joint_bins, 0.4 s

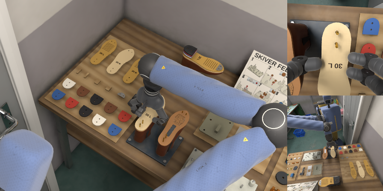R joints 130 41 -120 123 -73 23 95, 633 -214 140, 0 0 -100, 30 95 0, 44, tips 0 -35 159, 15 32 160, -15 32 160. Torso joints 500. Base. Camera -167 -329 1384, 58 10 -81, 28 -96 8

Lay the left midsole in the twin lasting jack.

127 128 127 128 129 126 128 49 128 128 128 128 128 128 128 128 128 128 128 128 128
